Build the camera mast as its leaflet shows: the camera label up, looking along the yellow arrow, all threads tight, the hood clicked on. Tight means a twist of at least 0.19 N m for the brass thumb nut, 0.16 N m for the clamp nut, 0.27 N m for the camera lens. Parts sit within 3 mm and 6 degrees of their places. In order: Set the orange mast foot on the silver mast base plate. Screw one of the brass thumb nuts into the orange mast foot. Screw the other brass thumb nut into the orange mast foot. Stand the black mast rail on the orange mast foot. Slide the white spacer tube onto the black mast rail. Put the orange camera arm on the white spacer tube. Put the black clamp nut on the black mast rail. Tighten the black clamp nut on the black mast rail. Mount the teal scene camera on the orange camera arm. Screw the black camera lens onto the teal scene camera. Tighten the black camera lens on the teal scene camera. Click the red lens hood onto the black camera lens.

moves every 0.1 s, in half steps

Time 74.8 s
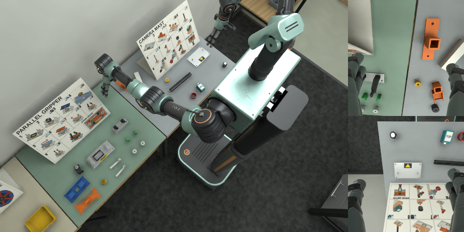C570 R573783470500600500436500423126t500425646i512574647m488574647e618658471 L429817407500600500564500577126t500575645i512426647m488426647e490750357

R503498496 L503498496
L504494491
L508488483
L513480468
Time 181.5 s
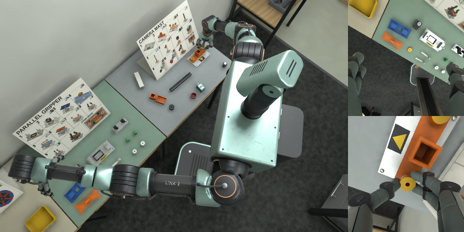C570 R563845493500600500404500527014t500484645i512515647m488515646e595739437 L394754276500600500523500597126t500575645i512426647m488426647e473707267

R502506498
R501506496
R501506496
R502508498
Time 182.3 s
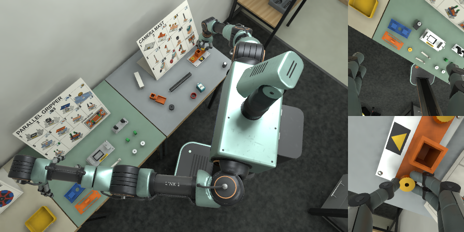C570 R563847493499600500404499527014t500484645i512514646m488515646e591741435 L394754275500600500523500597126t500575645i512426647m488426647e473707267

hold
hold
hold
hold
R500498498
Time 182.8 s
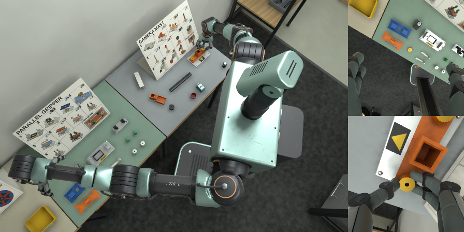C570 R563847493499600500404499527014t500484645i512514646m488515646e591741436 L394754275500600500523500597126t500575645i512426647m488426647e473707267

R500498498500502500500
R500498498500532500500
R500498498500576500500
R501498496500600500500
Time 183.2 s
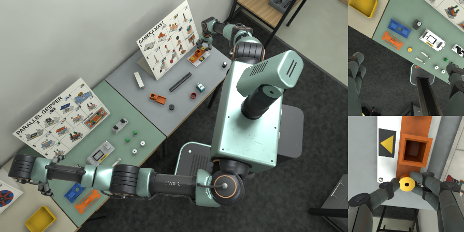C570 R563847493500600500421500561014t500484645i512514646m488515646e591741436 L394754276500600500523500597126t500575645i512426647m488426647e473707267

R501500496500604500500
R500500498498604500500
R500498498498604500500t500524488i500479490m500480492
R500498498500576500500t500511496i500490497m500491497
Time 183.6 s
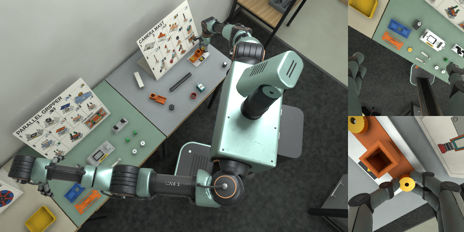C570 R563847493500600499484500599014t500484645i512514646m488515646e591741436 L394754275500600500523500597126t500575645i512426647m488426647e473707267

R500500498500532500500t500499500i500501500m500501500
R500500498500508500500t500498500i500502500m500502500
Rt500498500i500503500m500503500
R503498496500470500500
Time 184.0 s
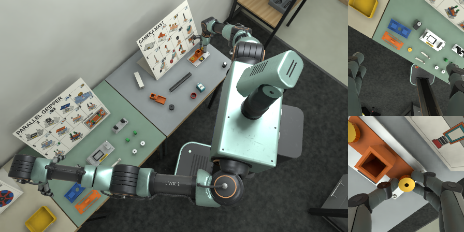C570 R563848493500600500489500599020t500480645i512517647m488518646e590741435 L394754276500600500523500597126t500575645i512426647m488426647e473707267

R503494496500424500500
R502494498500400500500
R502496498500396500500t500501500
R502496498502394502500
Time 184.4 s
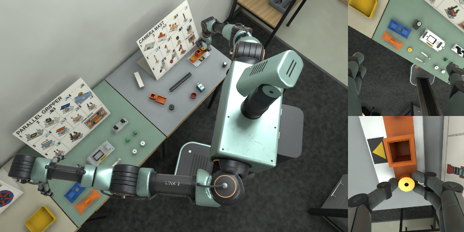C570 R563847493500600499425500566021t500480645i512517647m488518646e591741436 L394754276500600500523500597126t500575645i512426647m488426647e473707267

R502496498502394502500i500498500
R502496498500424500500t500506498i500495498m500496499
Rt500517493i500487495m500488496
R500498498500524500500t500524489i500481492m500482493
